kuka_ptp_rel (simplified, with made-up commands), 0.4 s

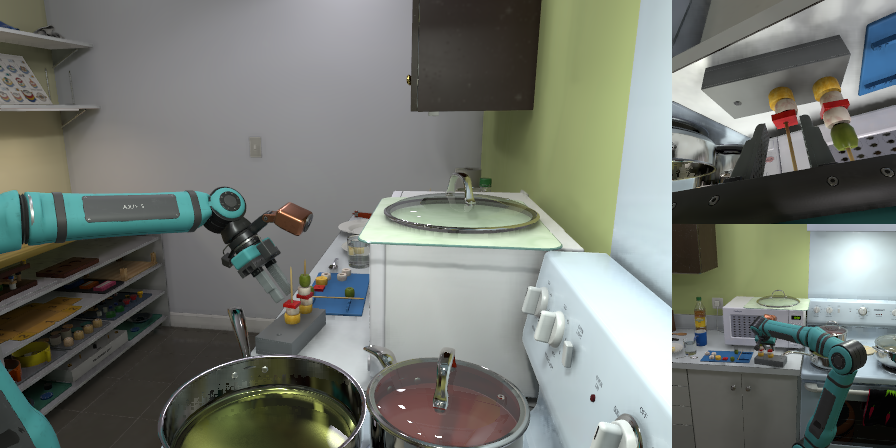R joints -41 -22 117 -35 67 68, 474 201 104, 59 -19 -79, 31 95 0, 37. Base. Camera 642 -783 491, -5 97 -23, 100 5 -2

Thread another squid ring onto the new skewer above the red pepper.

PTP_REL {A1 -6.47, A2 6.16, A3 -4.24, A4 -2.25, A5 6.21, A6 12.13}
